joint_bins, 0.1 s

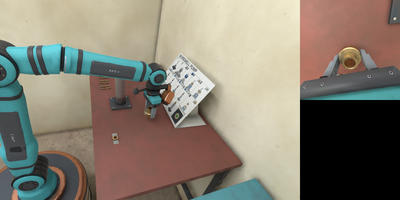R joints -18 2 101 0 77 -4, 644 190 66, 0 0 -100, -38 92 0, 57. Camera 559 -475 624, 9 81 -58, 99 -4 11

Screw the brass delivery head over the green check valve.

125 126 121 129 137 107 106
